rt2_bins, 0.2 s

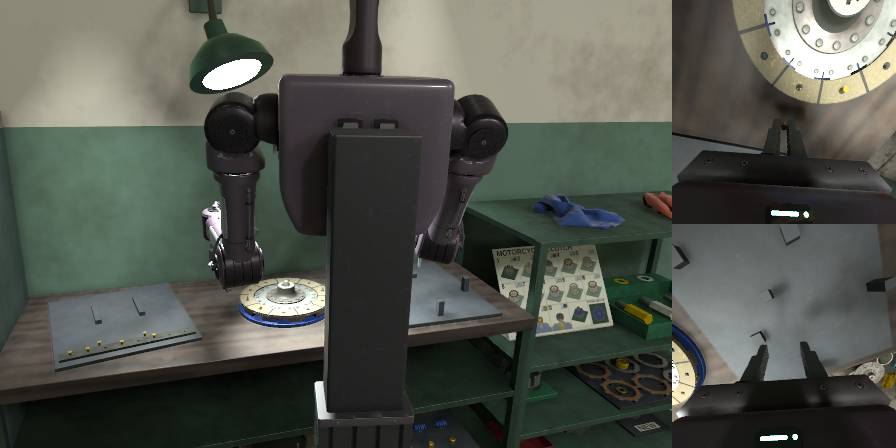R 537 -235 127, 0 0 -100, -14 -99 0, 45. L 485 293 82, 0 0 -100, -85 -52 0, 8. Base. Camera -927 139 689, 95 -10 -29, -9 -100 3

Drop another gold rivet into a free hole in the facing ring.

0 128 128 128 128 128 128 150 156 107 127 128 128 128 255 128 128 128
